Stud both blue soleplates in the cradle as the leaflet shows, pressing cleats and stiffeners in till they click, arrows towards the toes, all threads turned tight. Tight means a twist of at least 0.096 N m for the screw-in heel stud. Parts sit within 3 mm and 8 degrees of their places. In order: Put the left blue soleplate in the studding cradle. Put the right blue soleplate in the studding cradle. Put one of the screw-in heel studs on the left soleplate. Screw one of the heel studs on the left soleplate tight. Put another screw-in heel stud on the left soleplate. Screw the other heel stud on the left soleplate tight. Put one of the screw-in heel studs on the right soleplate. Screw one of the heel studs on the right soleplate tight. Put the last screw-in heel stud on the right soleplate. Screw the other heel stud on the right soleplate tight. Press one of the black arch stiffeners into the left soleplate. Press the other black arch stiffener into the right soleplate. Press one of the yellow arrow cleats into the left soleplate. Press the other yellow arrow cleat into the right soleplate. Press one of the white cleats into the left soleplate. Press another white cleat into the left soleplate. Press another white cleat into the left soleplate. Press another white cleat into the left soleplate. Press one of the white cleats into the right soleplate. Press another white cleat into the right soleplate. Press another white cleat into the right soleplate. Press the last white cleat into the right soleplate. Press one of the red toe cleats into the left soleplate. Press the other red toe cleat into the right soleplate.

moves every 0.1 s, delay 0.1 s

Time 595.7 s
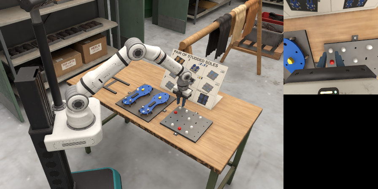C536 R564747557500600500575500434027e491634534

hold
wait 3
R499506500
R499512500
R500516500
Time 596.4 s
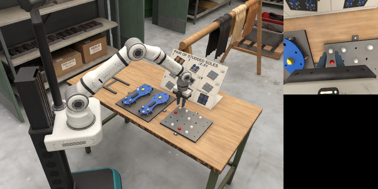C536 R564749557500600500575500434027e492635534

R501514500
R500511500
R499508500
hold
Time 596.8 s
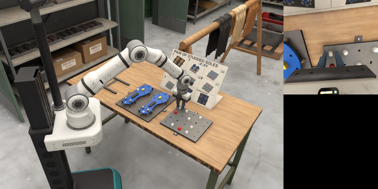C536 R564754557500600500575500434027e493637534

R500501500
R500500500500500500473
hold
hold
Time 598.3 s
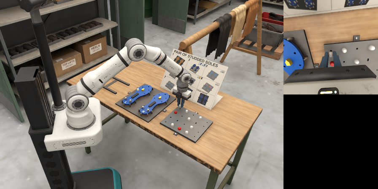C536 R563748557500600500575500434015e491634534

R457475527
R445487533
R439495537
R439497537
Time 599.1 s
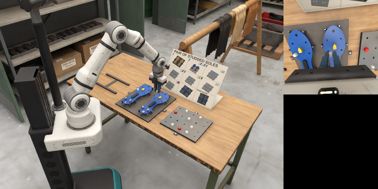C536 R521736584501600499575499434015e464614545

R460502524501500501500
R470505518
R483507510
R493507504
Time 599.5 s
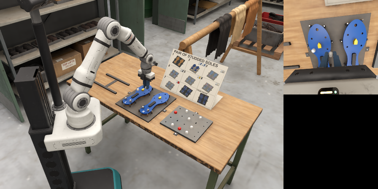C536 R506737593500600500575500434015e458612549

R499505502
hold
hold
hold
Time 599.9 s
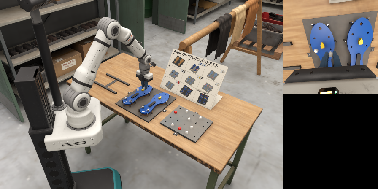C536 R506739594500600500575500434015e458613550

hold
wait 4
R499506500
R499513500
R500518500
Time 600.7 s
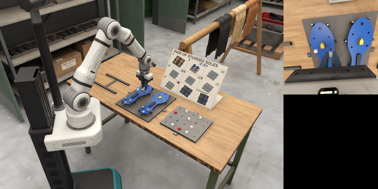C536 R505741594500600500575500434015e459613550

R501517500
R500513499
R500510499
R500508500
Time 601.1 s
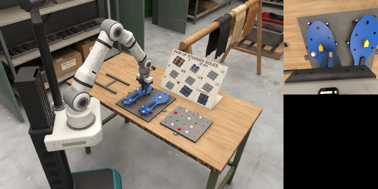C536 R506747594500600500575500434015e461616553

R500507500
R500507500
R500507500
R500508500
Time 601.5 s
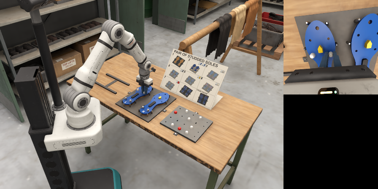C536 R506749594500600500575500434015e463618554

R500510500
R500510500
hold
hold
R500505500
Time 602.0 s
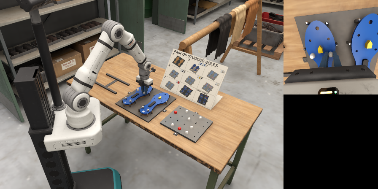C536 R506750594500600500575500434016e463618554

R499501499500500500510
R499500499499500500507
hold
R500499500
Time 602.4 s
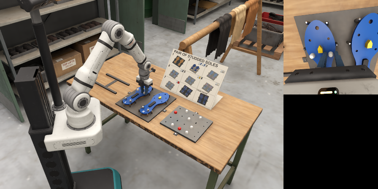C536 R505750594500600500575500434025e463618554

R501498500
R501491500
R503482498501500500505
R512476492
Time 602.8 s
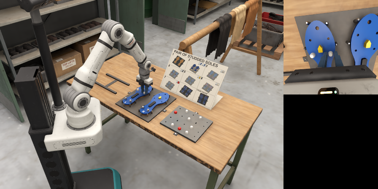C536 R506748594500600500575500434022e462617554

R524475484
R540484475
R552493467
R559500462499500500500
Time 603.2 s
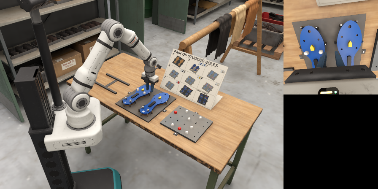C536 R520740584500600501575501434027e466615545

R561501461
R560502461
R560502461
R561502461
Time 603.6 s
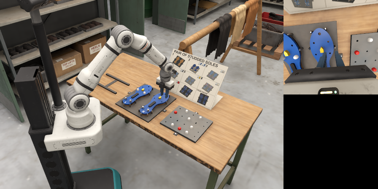C536 R544740568499600500575501434027e479622538

R560502462
R555503465
R548504469
R537509476
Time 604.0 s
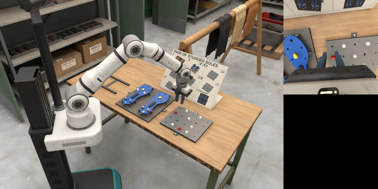C536 R566742554499600500575501434027e491632531

R526513483
R514513491
R506510497
hold
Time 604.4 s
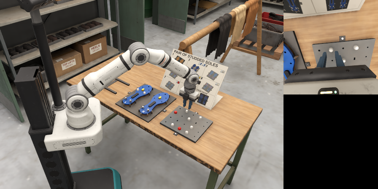C536 R573746549500600500575500434027e496639529

hold
hold
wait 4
R500507500
R500513500
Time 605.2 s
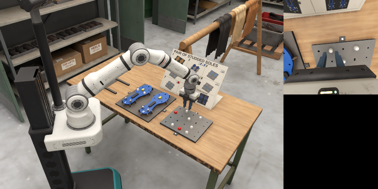C536 R573747549500600500575500434027e496639529

R500517500
R500514500
R500511499
R500508499
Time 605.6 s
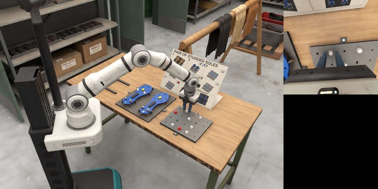C536 R573753549500600500575500434027e498643530

hold
hold
R499499501500500500473
hold
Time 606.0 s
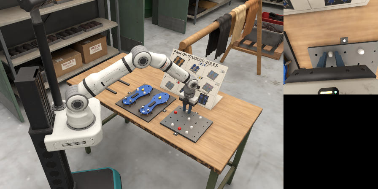C536 R573755549500600500575500434027e498643530

R500500500
hold
hold
hold
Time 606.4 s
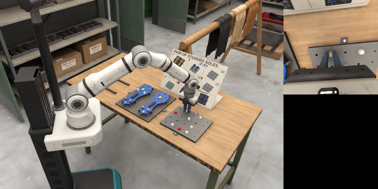C536 R573755549500600500575500434015e498643530

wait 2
R500495500
R499489500
R499480501
R497473502
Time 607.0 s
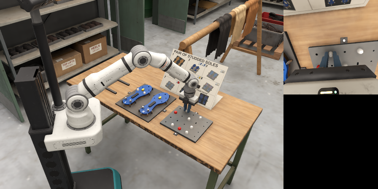C536 R573753549500600500575500434015e498642530

R489467510
R477467520
R463476533
R453488542
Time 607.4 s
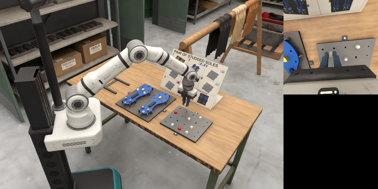C536 R567740555500600500575500434015e489631532

R448496546
R447497547
R447498546
R447498546
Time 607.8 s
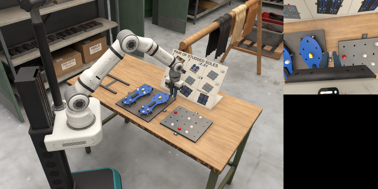C536 R547737573500600500575499434015e478623541

R447498547
R447497547
R448497547
R448498545
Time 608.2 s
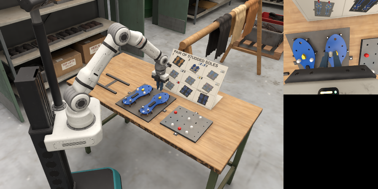C536 R529737590501600499575499434015e469619548

R452498542
R457499537
R466502530
R475506523
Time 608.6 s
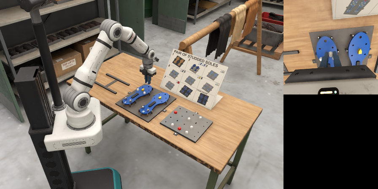C536 R508736609501600499575499434015e458617557

R486508513
R494507506
R498504501
hold
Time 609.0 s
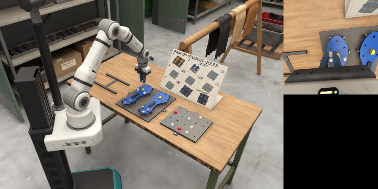C536 R503739614500600500575500434015e457619560

R500500500
hold
hold
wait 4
R500507500
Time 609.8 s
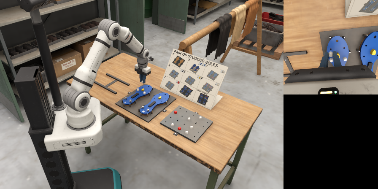C536 R503739614500600500575500434015e457619560

R500513500
R500517499
R500516500
R499514499
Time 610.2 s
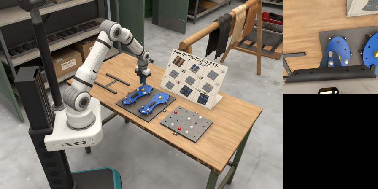C536 R503744614500600500575500434015e459621562

R499511500
R500509500
R500507500
R500506500
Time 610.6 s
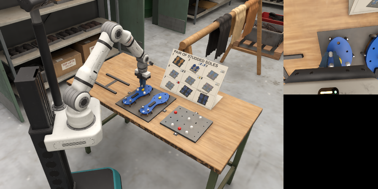C536 R503749614500600500575500434015e460623563

R500506500
R500508500
R500510500
R500511500
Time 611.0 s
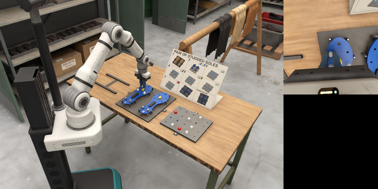C536 R503750614500600500575500434015e461624564

hold
hold
R499505499
R499501499500499501510
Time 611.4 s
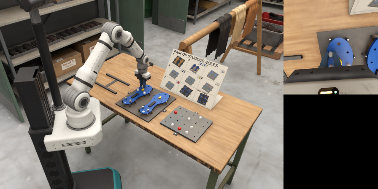C536 R503750614501600500575500434015e461624564

R499500499500499501507
R499500500500500500500
hold
R500498500
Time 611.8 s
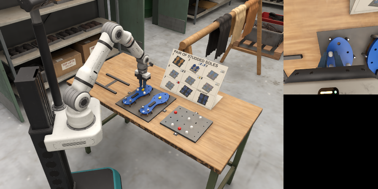C536 R503750614500600500575500434022e461624564

R501491499
R502483496500500500505
R506476488
R511475476
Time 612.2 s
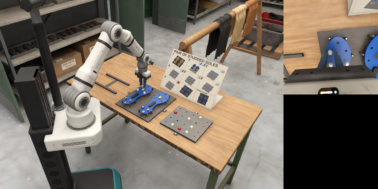C536 R504744612500600500575500434027e459620561

R519482460
R525492447
R529500440
R530501438
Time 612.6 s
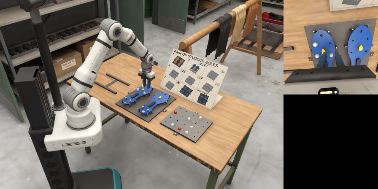C536 R512740593500600501575500434027e462615549

R530502437
R530501437
R529502437
R530501438
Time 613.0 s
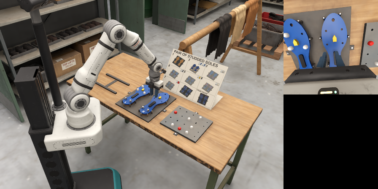C536 R524740567500600501575501434027e468613537

R530501437
R530501437
R530502437
R530502439
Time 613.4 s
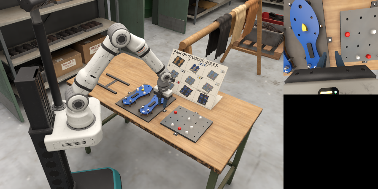C536 R534741545500600501575501434027e472613527

R528503443
R524504450
R518508462
R513513473
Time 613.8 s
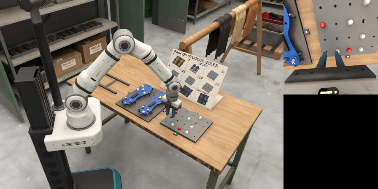C536 R545743522499600501575501434027e480617514

R507513486
R503510494
R500504499499500499500
hold
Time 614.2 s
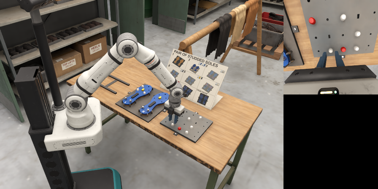C536 R546747518500600501576501434027e483619513

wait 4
R500500500
hold
hold
R500506500
R500513501
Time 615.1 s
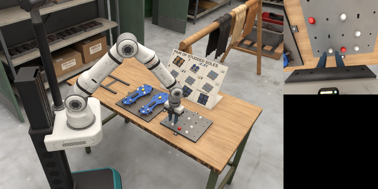C536 R546748518500600500576500434027e483620513

R500516501
R500514500
R500511500
R500508500
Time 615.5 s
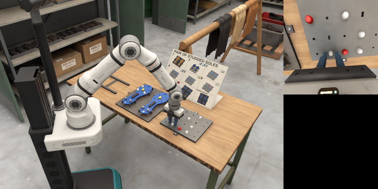C536 R546753518500600500576500434027e486622513

R500504500
hold
hold
R500499500500500500473
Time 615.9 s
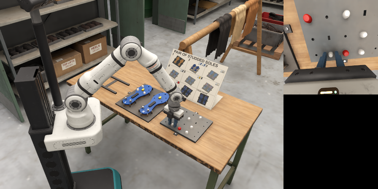C536 R546755518500600500576500434027e487623513

hold
hold
hold
R500500500
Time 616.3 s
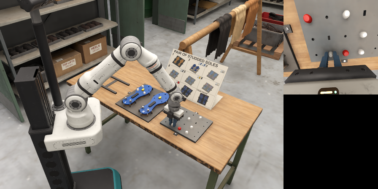C536 R546754518500600500576500434015e487623513

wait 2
R500496500
R499490500
R499481501
R498473503
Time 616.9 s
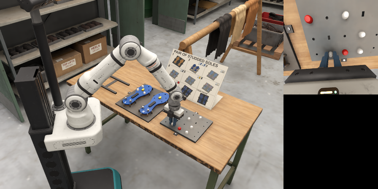C536 R546751518500600500576500434015e485621513

R495467513
R489466526
R482476543
R478488556
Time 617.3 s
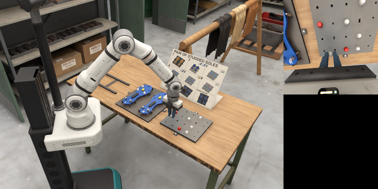C536 R543739528501600500575499434015e477614517

R476496562
R475498563
R474498563
R474497564
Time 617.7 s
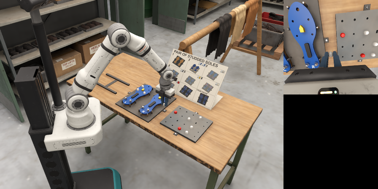C536 R533737553501600499575499434015e471613530

R475497564501500501500
R475497563
R475498563
R475498562
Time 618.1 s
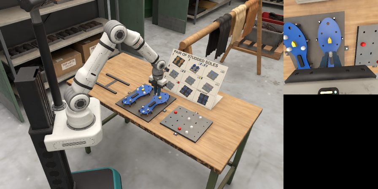C536 R525736575500600499575500434015e467613539

R477498558
R480499551
R484503540
R488506530
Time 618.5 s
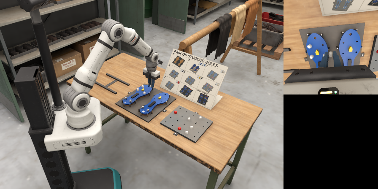C536 R516736599500600499575500434015e463617552

R493507518
R496507508
hold
R500501500
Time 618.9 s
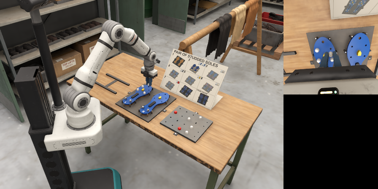C536 R514739604500600500575500434015e463619555

hold
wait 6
R500507500
R500514500
R500518500
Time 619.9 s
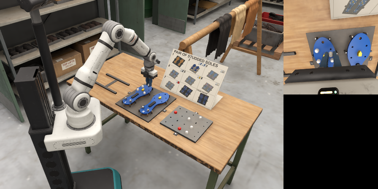C536 R514742604500600500575500434015e464620556

R500516500
R499513500
R499511500
R500509500
